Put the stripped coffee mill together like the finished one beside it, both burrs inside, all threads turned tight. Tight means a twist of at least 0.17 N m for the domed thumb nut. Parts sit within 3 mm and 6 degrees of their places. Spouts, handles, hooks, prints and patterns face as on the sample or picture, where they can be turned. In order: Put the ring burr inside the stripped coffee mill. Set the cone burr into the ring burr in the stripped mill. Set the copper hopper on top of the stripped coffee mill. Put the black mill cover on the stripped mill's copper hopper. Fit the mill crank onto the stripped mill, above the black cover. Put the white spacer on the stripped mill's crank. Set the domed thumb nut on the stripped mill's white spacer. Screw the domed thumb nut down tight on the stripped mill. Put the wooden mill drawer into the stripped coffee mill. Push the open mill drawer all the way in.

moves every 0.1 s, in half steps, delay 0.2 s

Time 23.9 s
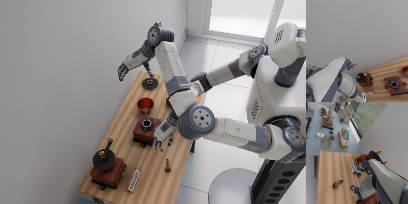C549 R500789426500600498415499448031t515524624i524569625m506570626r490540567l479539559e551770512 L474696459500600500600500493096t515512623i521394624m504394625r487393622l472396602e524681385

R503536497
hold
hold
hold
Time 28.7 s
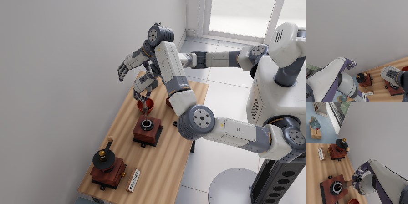C549 R475757479500600500406500467005t516536624i524552625m505561625r490543556l478542551e549750538 L474696459500600500600500493096t515512623i521394624m504394625r487393622l472396602e524681385

R500510494
R500510497
R500510500
R500510500
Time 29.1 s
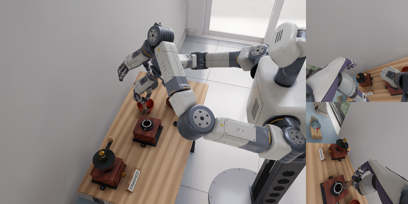C549 R475759478500600500406500467005t516536624i524552625m505561625r490543556l478542551e549751538 L474696459500600500600500493096t515512623i521394624m504394625r487393622l472396602e524681385

R500510500
R500510500
R500510500t499515495m500488494
R500508500
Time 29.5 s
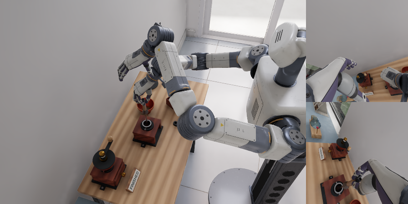C549 R475762478500600500406500467005t516536624i524552625m505561625r490543556l478542551e550752538 L474696459500600500600500493096t515512623i521394624m504394625r487393622l472396602e524681385

hold
hold
hold
R503514500e507502507
R503532500500502503500
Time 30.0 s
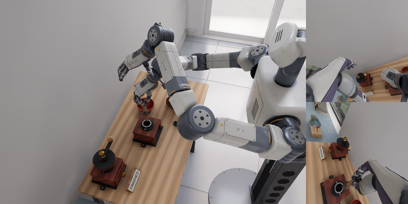C549 R475763478500600500406500467006t515536624i524552625m505561625r490543556l478542551e550753538 L474696459500600500600500493096t515512623i521394624m504394625r487393622l472396602e524681385

R503550500
R503560500500502503500
R501566501500502503500
R501566501499502504500
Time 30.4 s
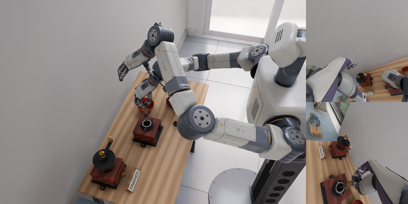C549 R476769478499600500405499468006t515536624i524552625m505561625r490543556l478542551e553755539 L474696459500600500600500493096t515512623i521394624m504394625r487393622l472396602e524681385

R501562501
R503556500499502504500
R503542500
R503528500
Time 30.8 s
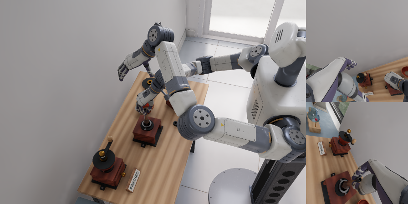C549 R476783479497600500405497469006t515535624i524551625m505561625r490543556l478542551e558762539 L474696459500600500600500493096t515512623i521394624m504394625r487393622l472396602e524681385

R500518500
R500516500t498515495i499497499m500488494
hold
R500502500
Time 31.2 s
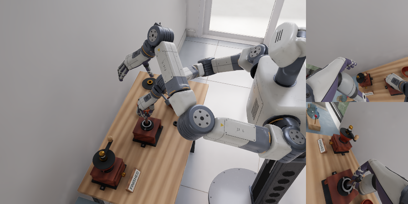C549 R476790479496600499405496469005t515535624i524551625m505561625r490543556l478542551e561765539 L474696459500600500600500493096t515512623i521394624m504394625r487393622l472396602e524681385

hold
hold
Rt499513496i500502500m500489495
Rt497495502i502522503m501502499r500499504l500499501
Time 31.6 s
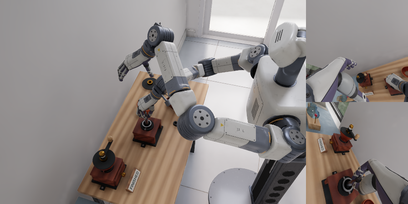C549 R476791479496600499405496469006t514535624i524551625m505561625r490543556l478542551e562765539 L474696459500600500600500493096t515512623i521394624m504394625r487393622l472396602e524681385

R500500500t498466502i502550499m501530500r499501529l502495514
Rt503439490i502565487m499551494r497534556l501507542
Rt501442483i498551482m498561483r497579546l495548551
Rt502464483i496526486r499587515l488586518
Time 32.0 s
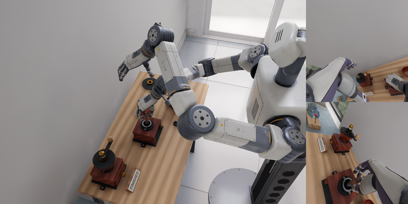C549 R476791479496600499405496469076t513503626i526599624m506589625r489544589l479536570e562765539 L474696459500600500600500493096t515512623i521394624m504394625r487393622l472396602e524681385

Rt499483488i495511492l492572492
Rt501493494i497506495m499506496
Rl500508492
R500492503t501501501i500500501m500498502r500498502l500503497
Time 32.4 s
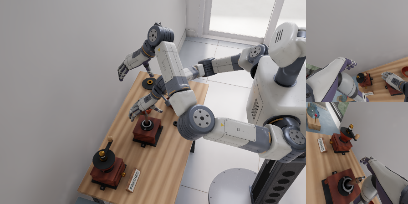C549 R476791479496600499405496469096t514465608i521627608m504630609r488630605l470620589e562765539 L474696459500600500600500493096t515512623i521394624m504394625r487393622l472396602e524681385

R500478506
R499474516i500498502
R496482533501500499500
R495500557t500507506i500488509m500489509r500489509l502490510
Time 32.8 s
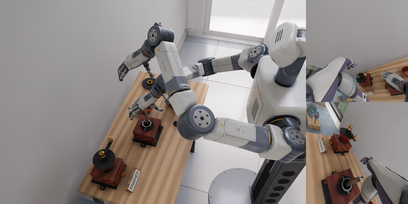C549 R476788479496600499405496469096t515466608i521628609m504628610r488628606l470623586e561764540 L474696459500600500600500493096t515512623i521394624m504394625r487393622l472396602e524681385

R493518579500500497500t500512509i500488509m500488509r500488509l502489511
R493532593500498497500i500489508m500489508r500489508
R491536601500498497500t500508504
R493538602500500497500t500504502
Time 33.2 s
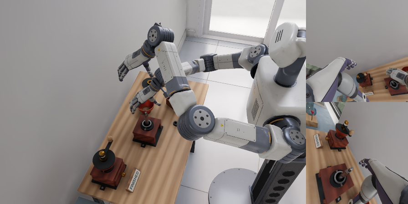C549 R475789492498600500405498469096t515474615i521617617m504618619r488618615l472614595e564762545 L474696459500600500600500493096t515512623i521394624m504394625r487393622l472396602e524681385

R493540602500500497500t500498499i500498501m500499500
R493548588t500494496i500499500m500499500
R494560567501500499500t499500500
R496564541t500504502i500498501m500499501
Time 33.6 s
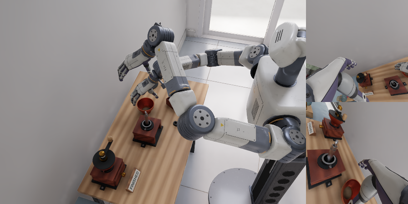C549 R473799515500600499405499468096t515477617i521613620m504614621r488615617l472612597e572759553 L474696459500600500600500493096t515512623i521394624m504394625r487393622l472396602e524681385

R499554518t500501500i500501500m500500501
R499536504t500502501
Rt500506502i500498501m500498500
Rt500501501i500501500m500500499
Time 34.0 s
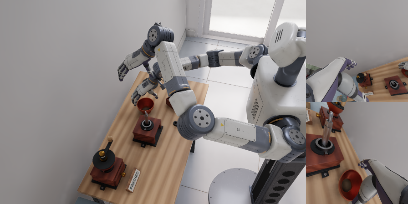C549 R473810521500600500405500468096t515478618i521613620m504614621r488615617l472612597e574762553 L474696459500600500600500493096t515512623i521394624m504394625r487393622l472396602e524681385

Rt500502501i500498501m500499500
Rt500498499i500501499m500501500
R501506499
R501514499
R500524500i500501500
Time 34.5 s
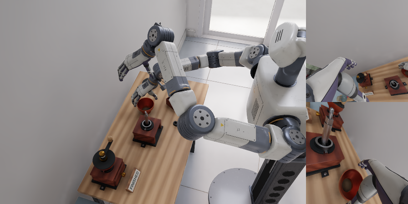C549 R473810521500600500405500468096t515481619i521612620m504613621r488615617l472612597e574762552 L474696459500600500600500493096t515512623i521394624m504394625r487393622l472396602e524681385

R500532500e500504497
R500534500t500510505i500490505m500489504r500488505l500485509
R500528500i500488506
R500520500t500510504i500488504m500489503r500489503
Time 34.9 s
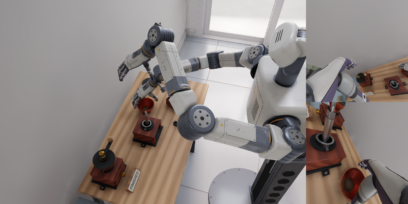C549 R473816521500600500405500468096t515481619i521613620m504613621r488614617l472611597e574763552 L474696459500600500600500493096t515512623i521394624m504394625r487393622l472396602e524681385

Rt500508502i500490502m500493501r500493501
Rt500496498i500499500m500499500r500494500
Rt500503501i500497502m500498501r500495500
Rt501513503i500493503m500496501
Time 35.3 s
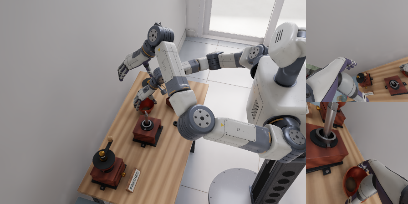C549 R473819521500600500405500468096t515488623i521601625m504602625r488600622l472597606e574764551 L474696459500600500600500493096t515512623i521394624m504394625r487393622l472396602e524681385

Rt501521504i499489503m500494501
hold
Rt500519503i499487502
Rt500518503m500494500r500497501
